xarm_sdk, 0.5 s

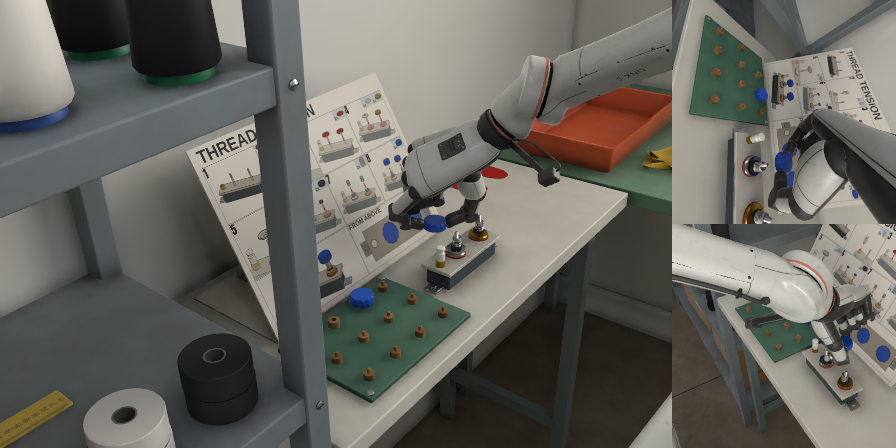R 589 -21 67, 30 -25 -92, 64 77 0, 17, tips 25 40 154, 24 92 156, 9 64 89, -14 61 80, -32 59 72. Base. Camera -41 831 656, 62 -62 -48, -72 -69 -5
arm.set_servo_cartesian([589.1, -21.0, 67.0, -179.9, 23.3, 140.6])
arm.set_gripper_position(107)
arm.move_thumb(24.5, 39.8, 154.3)
arm.move_index(24.4, 92.3, 155.9)
arm.move_middle(9.2, 64.2, 89.3)
arm.move_ring(-14.5, 61.2, 79.6)
arm.move_little(-31.5, 59.0, 72.2)
base.move(0.0, 0.0, 0.0)

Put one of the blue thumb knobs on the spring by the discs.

arm.set_servo_cartesian([572.5, -20.9, 79.7, -180.0, 23.7, 122.2])
arm.set_gripper_position(14)
arm.move_thumb(25.4, 48.1, 151.8)
arm.move_index(25.5, 84.2, 153.1)
arm.move_middle(9.2, 64.3, 89.3)
arm.move_ring(-14.7, 60.7, 80.1)
arm.move_little(-31.0, 59.0, 72.2)
base.move(0.1, -0.1, 0.0)
